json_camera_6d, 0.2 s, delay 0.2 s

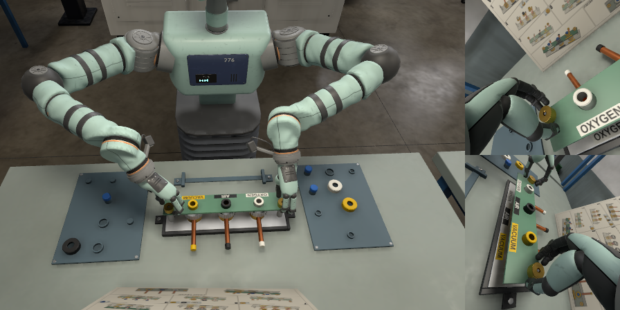R -159 127 800, -4 66 75, 85 41 -32, 32, tips 13 17 104, 20 61 105, 6 62 105. L 127 120 820, -4 65 76, -25 -74 63, 31, tips 13 -17 104, 20 -61 105, 5 -61 105. Base. Camera 771, 2 -66 -75
{"right": {"position": [-0.159, 0.127, 0.800], "rotation": [0.522, -0.627, 0.578, 0.852, 0.414, -0.320], "gripper": 0.032, "thumb": [0.013, 0.017, 0.104], "index": [0.020, 0.061, 0.105], "middle": [0.006, 0.062, 0.105]}, "left": {"position": [0.127, 0.120, 0.820], "rotation": [-0.967, 0.169, -0.191, -0.253, -0.738, 0.626], "gripper": 0.031, "thumb": [0.013, -0.017, 0.104], "index": [0.020, -0.061, 0.105], "middle": [0.005, -0.061, 0.105]}, "base": [0.000, 0.000, 0.000]}

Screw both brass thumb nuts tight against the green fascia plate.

{"right": {"position": [-0.159, 0.128, 0.800], "rotation": [-0.259, -0.730, 0.633, 0.966, -0.178, 0.189], "gripper": 0.022, "thumb": [0.013, 0.022, 0.104], "index": [0.020, 0.056, 0.105], "middle": [0.005, 0.057, 0.105]}, "left": {"position": [0.127, 0.121, 0.818], "rotation": [-0.482, 0.653, -0.584, -0.876, -0.375, 0.303], "gripper": 0.023, "thumb": [0.013, -0.022, 0.104], "index": [0.020, -0.057, 0.105], "middle": [0.005, -0.057, 0.105]}, "base": [0.000, 0.000, 0.000]}
